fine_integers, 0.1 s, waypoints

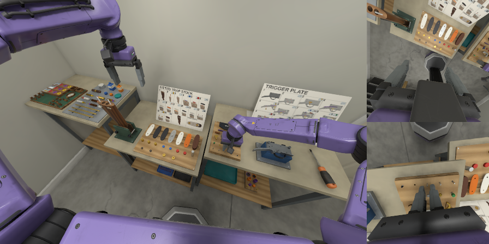R 475 -200 910, 0 0 -100, 14 99 0, 14. L 545 263 1257, 0 0 -100, 0 -100 0, 94. Base. Camera 127 7 1529, 64 6 -77, 9 -100 0
47523,-19974,90976,-2140,-31308,-14,1407,54491,26286,125678,-31414,-3,-8,9400,0,0,0

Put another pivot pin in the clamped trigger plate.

47536,-19975,90061,-2223,-31381,-27,1407,54515,26314,125645,-31414,0,-13,9400,6,0,8
